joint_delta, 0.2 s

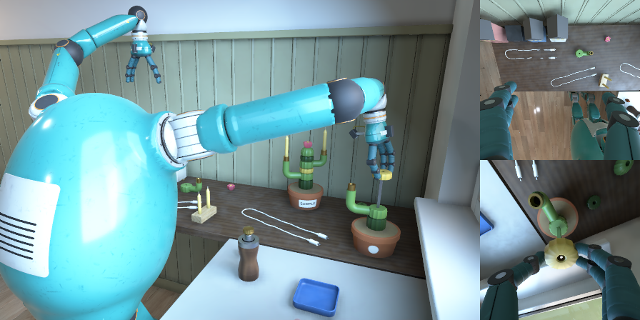R joints 101 100 -86 78 93 -89 19, 455 -614 990, -4 -22 -97, 95 -32 4, 43, tips 0 -29 145, 12 31 147, -12 31 147. L joints 138 70 -86 66 -67 115 -61, 520 305 1226, 0 0 -100, 0 -100 0, 126, tips 0 75 145, 12 -74 147, -12 -74 147. Torso joints 436. Base. Camera -561 -662 1319, 85 43 -30, 44 -90 -1

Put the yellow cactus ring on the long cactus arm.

R494500499502501508502485t500528490i500477494m500477494 B500500500
